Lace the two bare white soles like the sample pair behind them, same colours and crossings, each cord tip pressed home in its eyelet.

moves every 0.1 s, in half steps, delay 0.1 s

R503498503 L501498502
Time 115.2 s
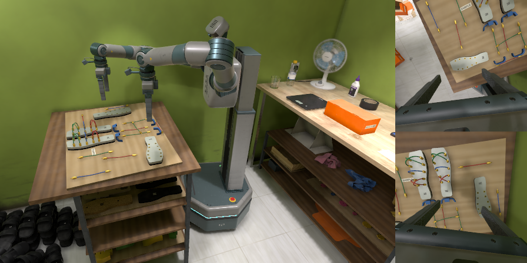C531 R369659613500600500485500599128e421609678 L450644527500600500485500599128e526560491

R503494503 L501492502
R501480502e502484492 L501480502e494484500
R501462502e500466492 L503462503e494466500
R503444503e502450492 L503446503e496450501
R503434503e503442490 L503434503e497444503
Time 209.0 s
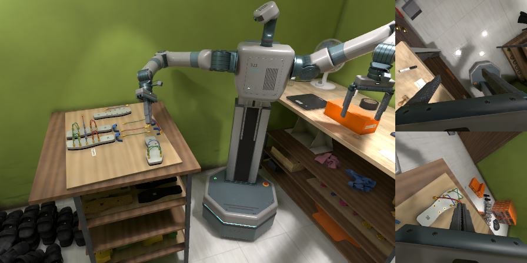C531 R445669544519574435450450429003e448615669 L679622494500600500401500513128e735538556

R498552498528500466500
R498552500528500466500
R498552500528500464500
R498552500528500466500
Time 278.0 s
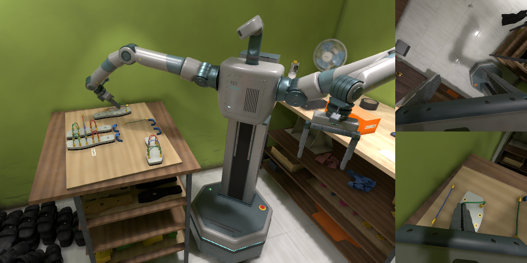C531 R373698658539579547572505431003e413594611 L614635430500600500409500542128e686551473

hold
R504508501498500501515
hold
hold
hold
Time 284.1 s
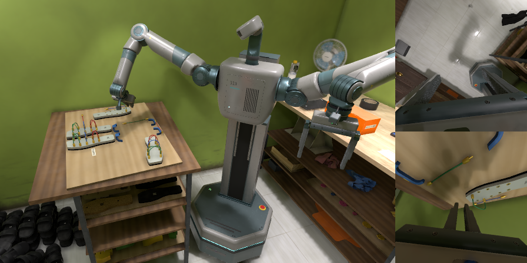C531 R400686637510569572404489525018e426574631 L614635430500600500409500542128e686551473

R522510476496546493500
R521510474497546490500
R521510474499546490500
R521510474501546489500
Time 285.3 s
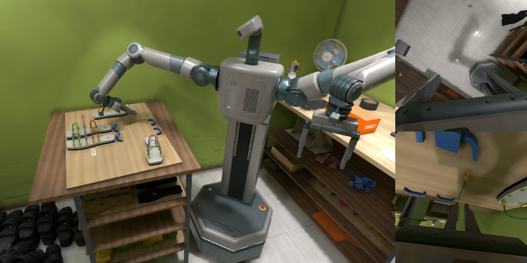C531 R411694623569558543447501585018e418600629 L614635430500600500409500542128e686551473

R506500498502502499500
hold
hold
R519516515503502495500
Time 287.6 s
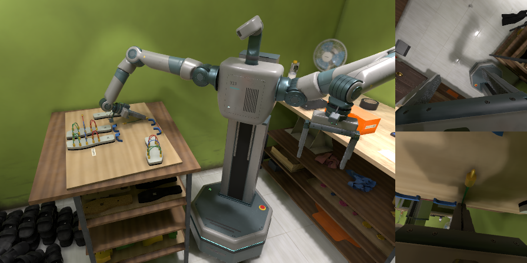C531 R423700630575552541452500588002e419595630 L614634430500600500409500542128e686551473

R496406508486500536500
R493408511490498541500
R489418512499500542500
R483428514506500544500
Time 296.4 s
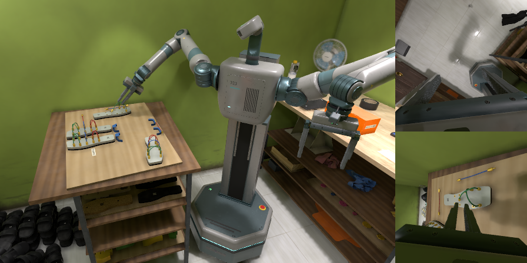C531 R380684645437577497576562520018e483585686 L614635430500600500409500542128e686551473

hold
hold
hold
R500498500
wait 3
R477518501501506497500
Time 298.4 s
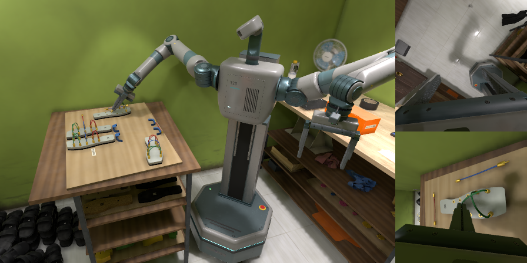C531 R367697644440580501579559516002e467594681 L614635430500600500409500542128e686551473

hold
hold
hold
hold
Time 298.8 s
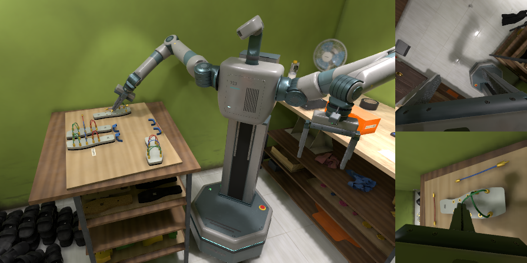C531 R367697644440580501579559516002e467594681 L614635430500600500409500542128e686551473

hold
hold
R506488500503498497500
R511478501506494494500
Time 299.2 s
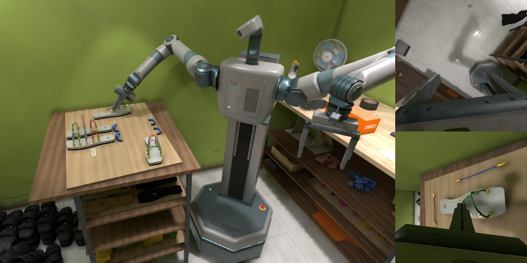C531 R368697644441580502580558516002e466594681 L614635430500600500409500542128e686551473

R517476501513488489500
R519482500519482488500e472434467
R523490501524478484500
R525496500526476483500
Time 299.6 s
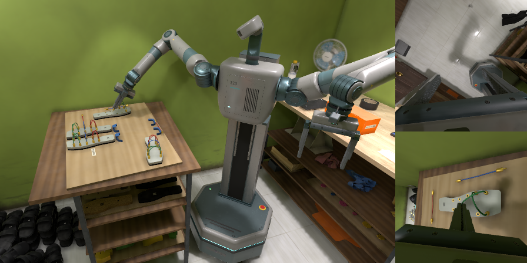C531 R371694645446584505581550530002e463583676 L614635430500600500409500542128e686550473

R525498500528476483500
R525496500531474484500
R527496500532474483500
R527496500533474485500
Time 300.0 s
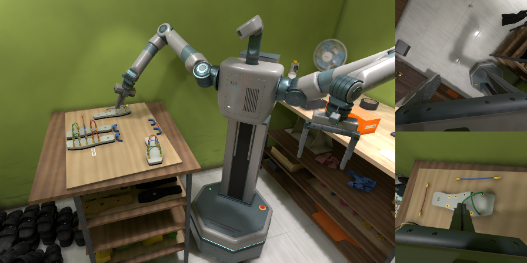C531 R375693644454588513580534550002e457574668 L614635430500600500409500542128e686550473

R527498500532476488500
R527498500532476488500
R525496500530478490500
R525498498527480491500
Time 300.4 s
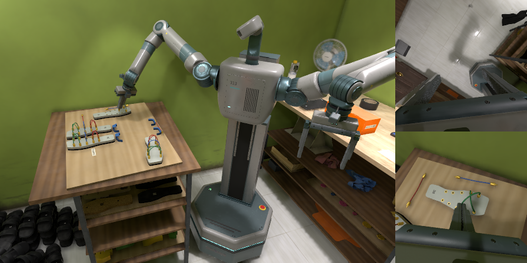C531 R379693644458588524573517566002e452570662 L614635430500600500409500542128e686550473

R523498499522484495500
R521500501518486496500
hold
hold
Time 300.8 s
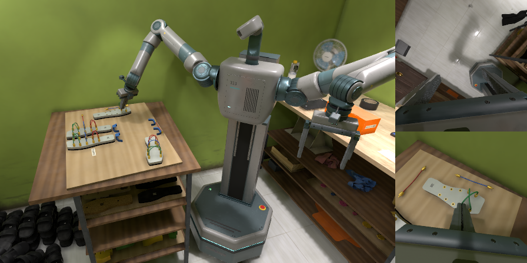C531 R382693644458586530567507574002e450569660 L614635430500600500409500542128e686550473

hold
R503498501
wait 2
R503502501
R503508501
R502512499
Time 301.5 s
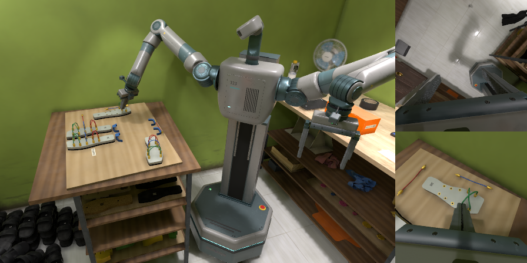C531 R383694644458586530567507574002e449570660 L614635430500600500409500542128e686551473

R502516499503500501500
R503520497514500504500
R505526496523500507500
R503534495521500506500
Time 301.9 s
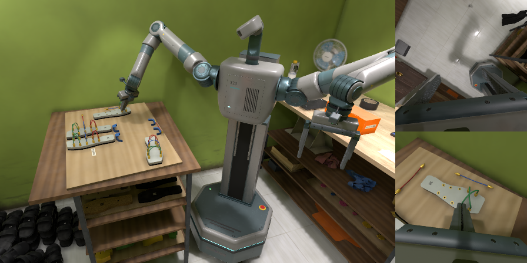C531 R383697644457584534567504574002e446574659 L614635430500600500409500542128e686550473

R501540497
R500538500
R502530499
R503520501
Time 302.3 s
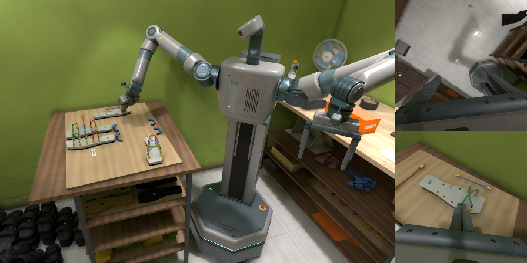C531 R383698643453578541567501574002e442578657 L615635430500600500409500542128e686550473

R501508502
R501506502
hold
hold
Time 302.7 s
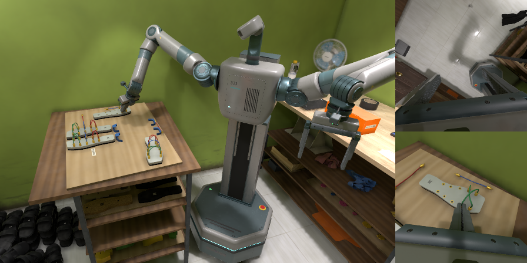C531 R383698643455580540567500575002e443576657 L614635430500600500409500542128e686551473

hold
Re502510506
Re508522518
Re516532531
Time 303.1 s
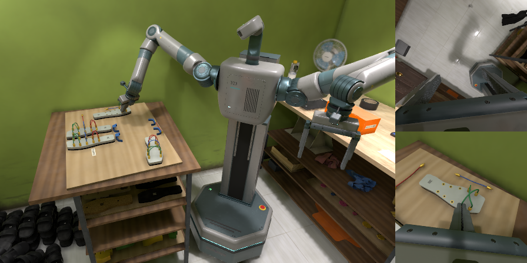C531 R383698643455580540567500575002e443578658 L614635430500600500409500542128e686551473

Re520538536
Re519542534
Re522544537
Re522546535
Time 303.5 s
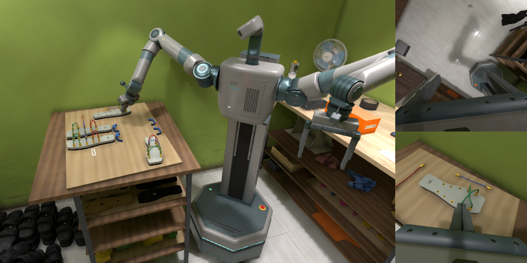C531 R383698643455580540567500575002e447584665 L614635430500600500409500542128e686551473

Re524548534
Re523550532
Re522552529
Re524552530
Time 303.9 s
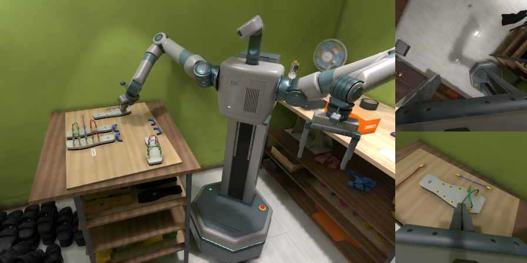C531 R383698643455579540567500574002e451592670 L614635430500600500409500542128e686551473

Re524554528
Re526560527
Re525558526
Re524560522
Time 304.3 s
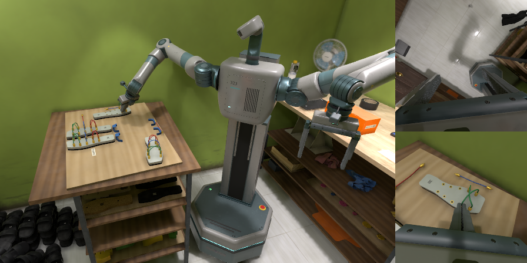C531 R383698643455579540567500574002e456601675 L614635430500600500409500542128e686551473

Re526564521
Re526564521
Re526566517
Re526564515
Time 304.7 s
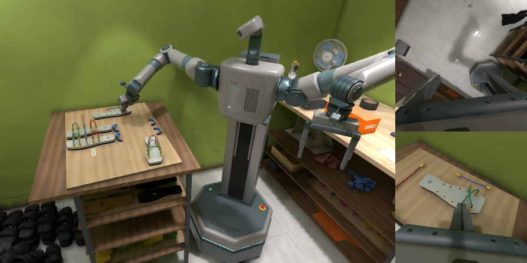C531 R383698643455580540567500575002e460612679 L614635430500600500409500542128e686551473

hold
hold
hold
hold
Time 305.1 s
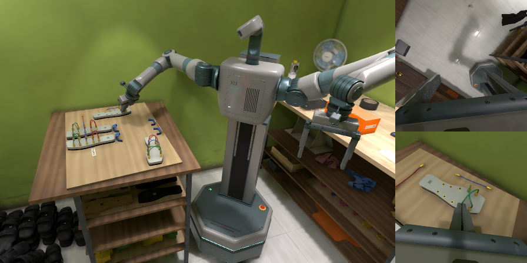C531 R383698643455580540567500575002e462617680 L614635430500600500409500542128e686551473

R503508501499500498516
hold
hold
R500498500498500501500
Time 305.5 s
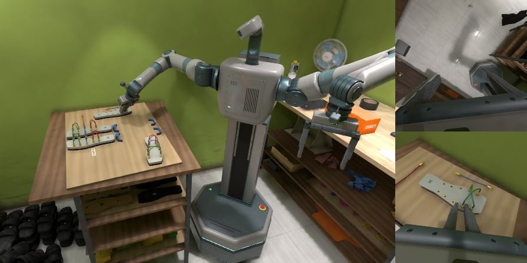C531 R383699643455580540567500575018e462617680 L614635430500600500409500542128e686551473

R507486496
R516464491
R522446489503496495515e505482503
R519440494510490484500e492472496
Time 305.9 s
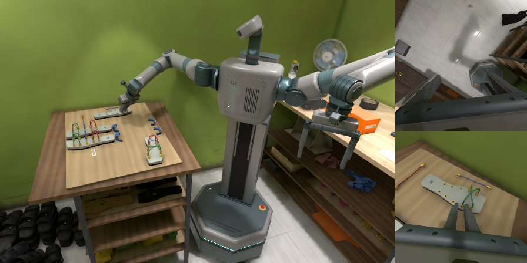C531 R385695642455580540566500575020e463616680 L614634430500600500409500542128e686551473

R510444499515484474500e480466490
R502456506519480467500
R497464509520478464500
R494470514519478462500
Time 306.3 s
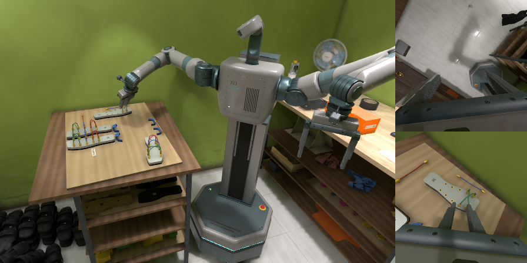C531 R386686642465583544556481581033e459609678 L614635430500600500409500542128e686550472

R493472517517478463500
R492474520516478463500
R490476522515476462500
R489478525515476462500
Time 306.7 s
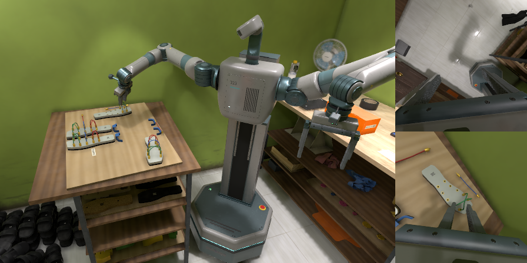C531 R384682645479585548538462584033e453604674 L614635430500600500409500542128e686550472

R487480525513476462500e469488474
R485484526513478462500
R486488528510476461500
R486490528510476461500
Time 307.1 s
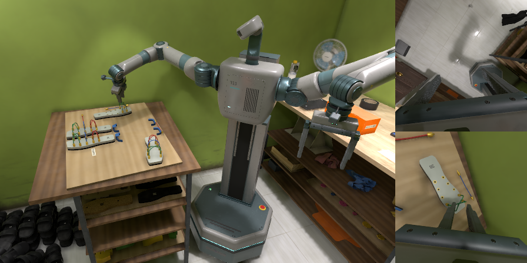C531 R381679649492585552514449585033e448601669 L614635430500600500409500542128e686551473

R486492530508476460500
R486494530508478460500
R486498528506478460500
R486502528506478460500
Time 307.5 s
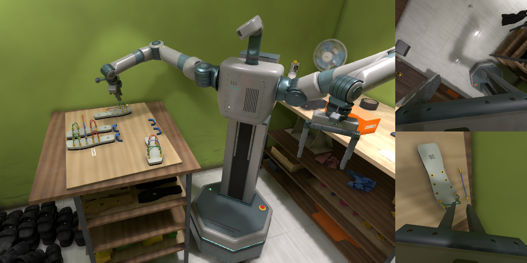C531 R378679654505583556489445583033e442600664 L614635430500600500409500542128e686551473

R486508528506478460500
R488510527504478459500
R489514525504478459500
R488516523502478460500
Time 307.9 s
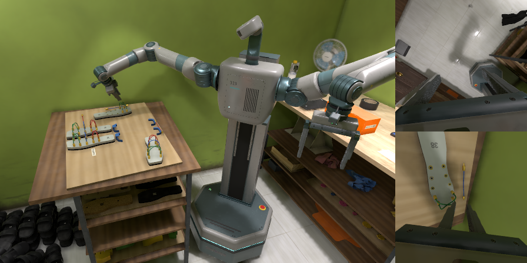C531 R376681659518578559465449578033e435601656 L614635430500600500409500542128e686551473

R488518521501478458500
R490520520499480458500
R492522520499480458500
R492522520497480459500
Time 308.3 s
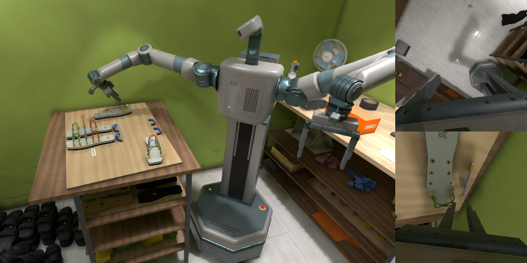C531 R373685662531572562443461573033e427605647 L614635430500600500409500542128e686551473

R492522520497480457500
R493524517495482458500
R492526515495482458500
R492528515493484460500
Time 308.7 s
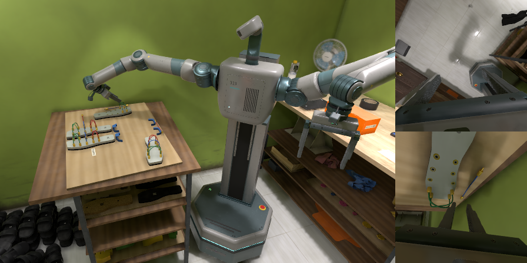C531 R372689666542564564428481567033e420611635 L614635430500600500409500542128e686551473

R490534516493484465500
R488540516495488470500
R490534516496490480500
hold
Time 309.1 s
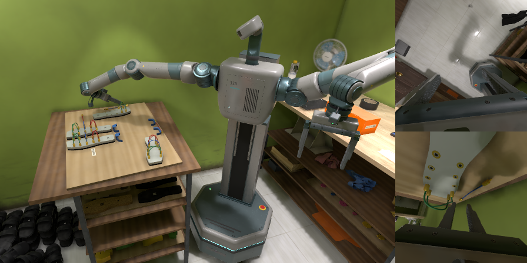C531 R370695668550557565421499561033e415623621 L614635430500600500409500542128e686551473

R497508505
hold
R499502503501500502500
hold
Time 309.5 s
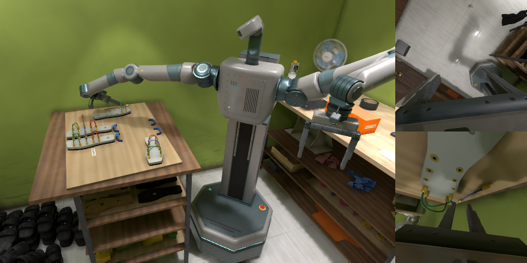C531 R370696668550557566420501560033e414625618 L614635430500600500409500542128e686551473

hold
hold
hold
R516516524
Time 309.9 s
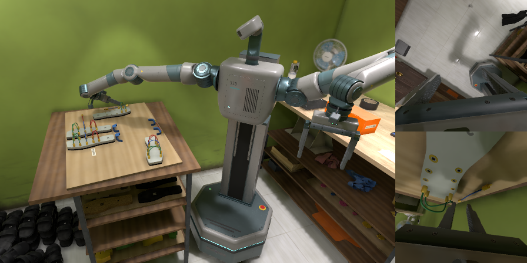C531 R370696668550556566420501560033e414626618 L614635430500600500409500542128e686551473

R529532545499498504500
R540542559
R541540556
R535530543
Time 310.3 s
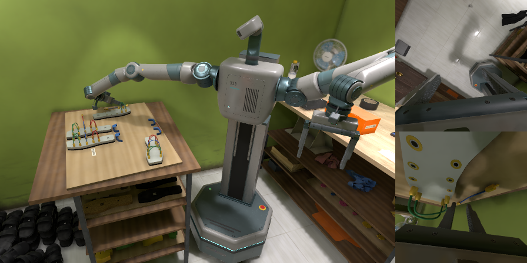C531 R375702677549557566420500560033e416622625 L614634431500600500409500542128e686551473

R524520530
R514510517
hold
hold
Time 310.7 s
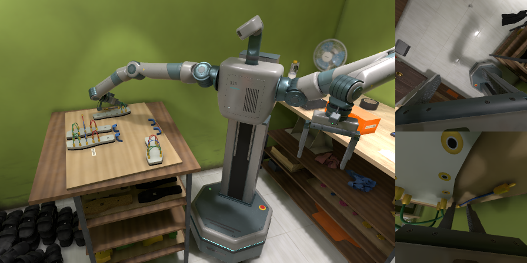C531 R378705681549557566420500560033e417622627 L614635430500600500409500542128e686551473

hold
R503500501499500503467
hold
R502500499
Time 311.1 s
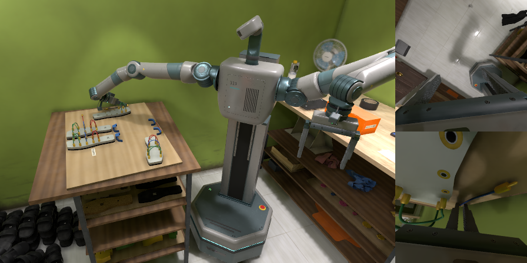C531 R378705681549558566420499560002e417621627 L614635430500600500409500542128e686551473

hold
R502500499500500500500
hold
hold
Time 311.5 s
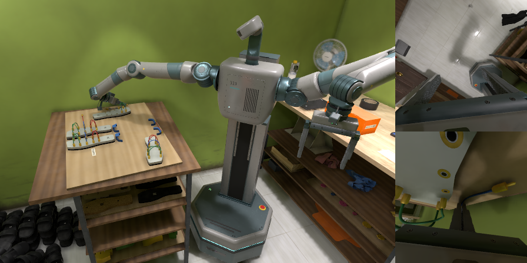C531 R378705681549558566420499560002e417621627 L614635430500600500409500542128e686551473

hold
R502476499497500503500
R501450497494500506500
R502422499483500512500e536416585
